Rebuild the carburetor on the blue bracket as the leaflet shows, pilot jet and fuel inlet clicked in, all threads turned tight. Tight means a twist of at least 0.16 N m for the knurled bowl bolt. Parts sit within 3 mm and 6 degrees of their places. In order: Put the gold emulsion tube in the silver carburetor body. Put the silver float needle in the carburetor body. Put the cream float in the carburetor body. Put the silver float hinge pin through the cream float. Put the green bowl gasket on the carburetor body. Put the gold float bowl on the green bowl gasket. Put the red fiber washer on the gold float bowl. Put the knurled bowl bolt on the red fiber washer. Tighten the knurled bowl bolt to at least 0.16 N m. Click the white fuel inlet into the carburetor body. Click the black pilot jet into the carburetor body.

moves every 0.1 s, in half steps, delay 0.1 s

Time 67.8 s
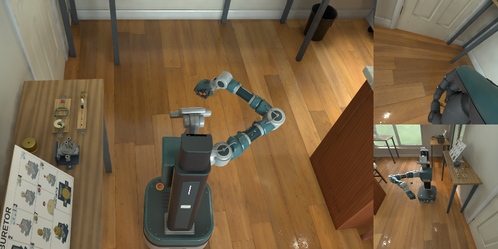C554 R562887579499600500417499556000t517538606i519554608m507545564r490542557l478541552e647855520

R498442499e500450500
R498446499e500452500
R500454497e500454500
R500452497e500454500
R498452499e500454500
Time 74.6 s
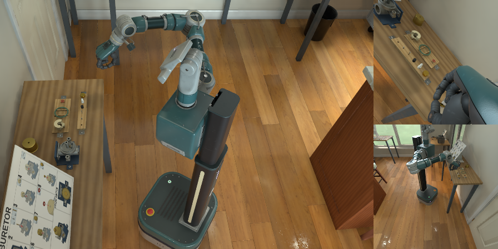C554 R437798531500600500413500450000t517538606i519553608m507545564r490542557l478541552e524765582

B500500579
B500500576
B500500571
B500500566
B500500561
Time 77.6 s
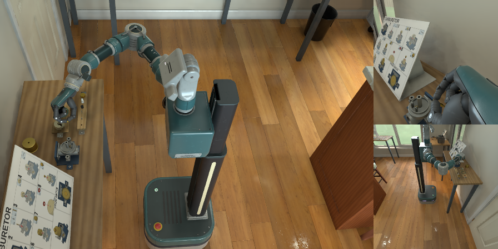C554 R412798458520575437419476446000t517538606i519553608m507545564r490542557l478541552e472776565

R502502480467518484500
R502502480467516484500
R503502478468516482500
R502502477468518482500
R503504475468518482500
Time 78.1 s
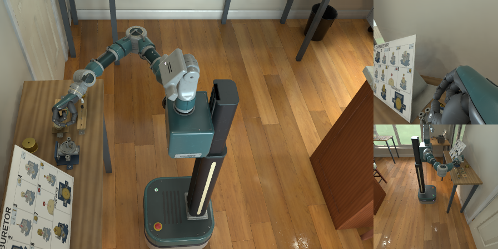C554 R412797452519550416409477466000t517538606i519553608m507545564r490542557l478541552e474781566

R505504476468518482500
R505504476468516482500
R506500475469516485500
R505502472470518484500
R505500472468518482500e477496484
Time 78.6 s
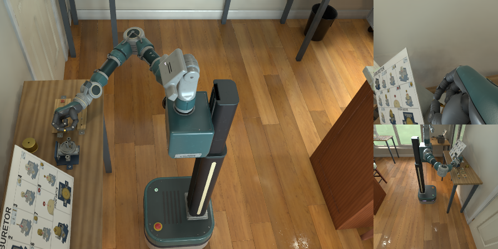C554 R412797446509519402402485488000t517538606i519553608m507545564r490542557l478541552e471780564

R504506473468518482500e480524483
R505508476470516484500e481536482
R504512481476512488500e483526486
R505516486486508492500e490522490
R505516493
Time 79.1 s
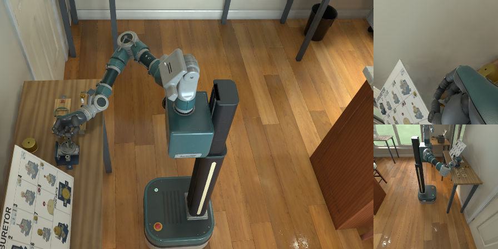C554 R412799441499497400400495501000t517538606i519553608m507545564r490542557l478541552e466784561

R502510497
R501508498500500500500
R502504497
hold
hold
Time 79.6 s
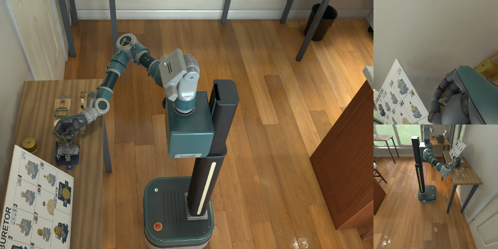C554 R412801440498496400400497502000t517538606i519553608m507545564r490542557l478541552e466787560

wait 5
R503498495
hold
hold
hold
R504502498
R504506498
R503506500
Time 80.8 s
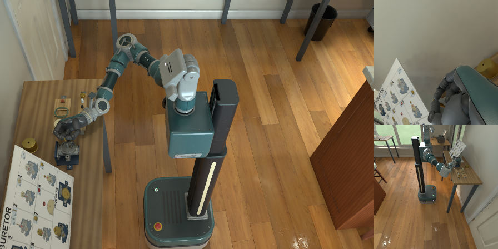C554 R412801440498496400400496502000t517538606i519553608m507545564r490542557l478541552e466787560

R501506498
hold
R502504497
hold
hold
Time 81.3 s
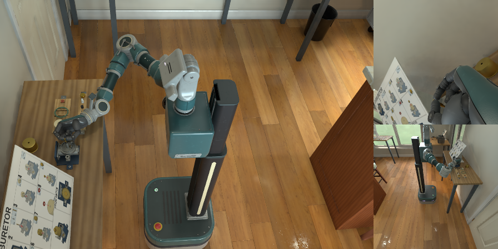C554 R412803440498496400400496502000t517538606i519553608m507545564r490542557l478541552e466788560

R503498500
hold
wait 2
R502502497
R502504497
R502506497
